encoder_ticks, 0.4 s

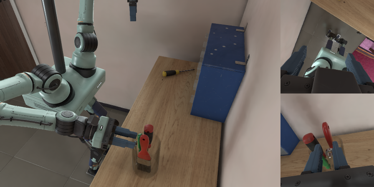R joints -75 -48 -81 125 1 -11 115, 425 -349 184, 95 19 -24, 17 -98 -10, 26. L joints -29 -16 -4 93 -23 103 37, 212 236 359, 0 0 -100, 32 -95 0, 94. Torso joints 290. Camera 588 -718 761, -25 69 -67, 94 33 -1
1194,1499,1126,3471,2063,1919,3355,26,1722,1866,2002,3106,1781,3218,2464,94,290

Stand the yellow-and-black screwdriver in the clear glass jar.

1219,1523,1159,3465,2083,1939,3367,26,1722,1866,2002,3106,1781,3218,2463,94,290
